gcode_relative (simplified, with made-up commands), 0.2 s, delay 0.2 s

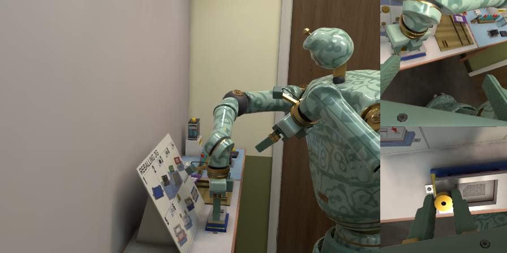R 559 74 761, 0 0 -100, -26 -97 0, 22. L 439 181 1025, 24 -76 -60, -79 -52 34, 110. Camera 911 1239 1307, -22 -95 -22, -98 22 2

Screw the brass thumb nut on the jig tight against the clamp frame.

T1 G91 G1 X0.0 Y0.1 Z0.0 A0.0 B0.0 C-2.8 S12.0
T2 G91 G1 X0.0 Y0.1 Z0.0
